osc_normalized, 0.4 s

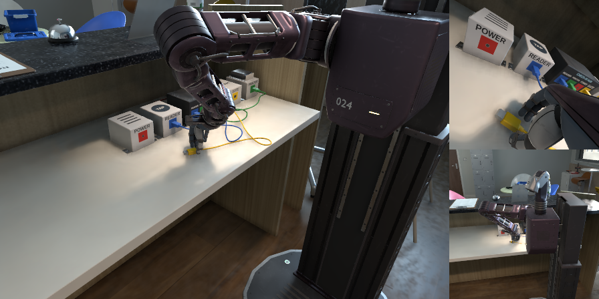R 196 -407 770, 10 -4 -99, -36 -93 0, 27, tips 13 20 104, 17 59 105, 4 59 105, -11 59 102, -23 61 92. Base. Camera 741 229 1257, -62 -59 -51, -71 71 4

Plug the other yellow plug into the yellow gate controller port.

[0.004, 0.003, -0.038, 0.001, -0.006, 0.000, 0.33, 0.000, 0.000, 0.000, 0.000, 0.000, 0.000, 0.000, 0.000, 0.000, 0.000, 0.000, 0.000, 0.000, 0.000, 0.000, 0.000, 0.000, 0.000]
